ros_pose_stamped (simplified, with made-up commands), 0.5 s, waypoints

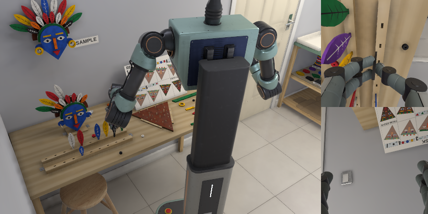R 526 -238 1226, 77 19 -60, -15 98 12, 126, tips 0 -75 146, 12 74 147, -12 74 147. L 290 411 903, -6 16 -98, -94 -34 0, 0, tips 0 8 145, 12 -7 147, -12 -8 146. Base. Camera -1028 451 1979, 79 -18 -58, -21 -98 1
right_pose: {position: {x: 0.5258, y: -0.2376, z: 1.2256}, orientation: {x: -0.042, y: 0.894, z: 0.086, w: 0.437}}
right_gripper: {position: 0.1261}
right_thumb: {thumb_x: 0.0000, thumb_y: -0.0749, thumb_z: 0.1456}
right_index: {index_x: 0.0115, index_y: 0.0737, index_z: 0.1467}
right_middle: {middle_x: -0.0115, middle_y: 0.0737, middle_z: 0.1467}
left_pose: {position: {x: 0.2905, y: 0.4111, z: 0.9027}, orientation: {x: -0.814, y: 0.574, z: 0.071, w: 0.051}}
left_gripper: {position: 0.0000}
left_thumb: {thumb_x: 0.0000, thumb_y: 0.0078, thumb_z: 0.1449}
left_index: {index_x: 0.0115, index_y: -0.0073, index_z: 0.1465}
left_middle: {middle_x: -0.0115, middle_y: -0.0077, middle_z: 0.1462}
base: {forward: 0.0000, left: 0.0000, turn_left: 0.000}

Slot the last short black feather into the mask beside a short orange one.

right_pose: {position: {x: 0.5268, y: -0.2389, z: 1.2249}, orientation: {x: -0.042, y: 0.895, z: 0.086, w: 0.436}}
right_index: {index_x: 0.0115, index_y: 0.0736, index_z: 0.1468}
right_middle: {middle_x: -0.0115, middle_y: 0.0736, middle_z: 0.1468}
left_pose: {position: {x: 0.3722, y: 0.4244, z: 0.9758}, orientation: {x: -0.790, y: 0.555, z: 0.221, w: 0.137}}
left_thumb: {thumb_x: 0.0000, thumb_y: -0.0120, thumb_z: 0.1338}
left_index: {index_x: 0.0115, index_y: 0.0087, index_z: 0.1386}
left_middle: {middle_x: -0.0115, middle_y: 0.0076, middle_z: 0.1386}
